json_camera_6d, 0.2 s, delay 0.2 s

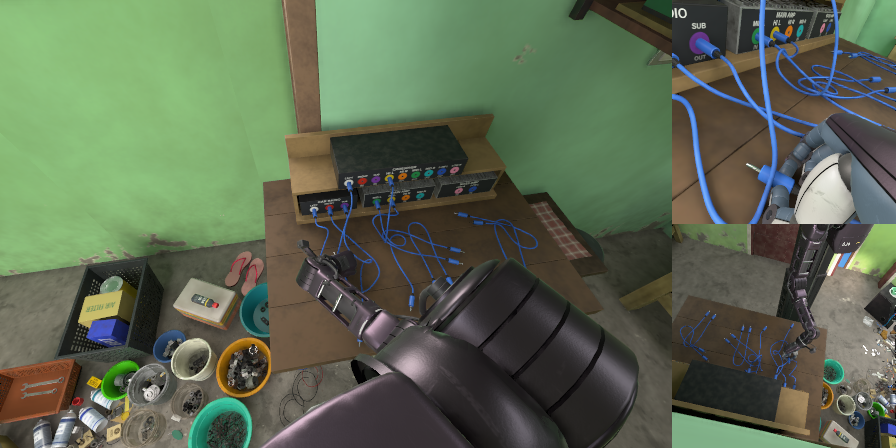R 6 107 847, -16 23 96, 91 -33 24, 2, tips 14 28 90, 15 48 91, 5 37 56, -8 34 51, -17 33 46. Base. Head -41 54. Camera 745, 0 -59 -81
{"arm": {"position": [0.006, 0.107, 0.847], "rotation": [-0.376, -0.913, 0.159, 0.912, -0.334, 0.239], "gripper": 0.002, "thumb": [0.014, 0.028, 0.090], "index": [0.015, 0.048, 0.091], "middle": [0.005, 0.037, 0.056], "ring": [-0.008, 0.034, 0.051], "little": [-0.017, 0.033, 0.046]}, "base": [0.000, 0.000, 0.000], "head": [-0.711, 0.940]}

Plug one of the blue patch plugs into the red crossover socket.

{"arm": {"position": [0.008, 0.110, 0.843], "rotation": [-0.383, -0.910, 0.158, 0.908, -0.340, 0.244], "gripper": 0.000, "thumb": [0.015, 0.033, 0.088], "index": [0.016, 0.043, 0.089], "middle": [0.005, 0.037, 0.055], "ring": [-0.008, 0.034, 0.050], "little": [-0.017, 0.034, 0.043]}, "base": [0.000, 0.000, 0.000], "head": [-0.710, 0.940]}
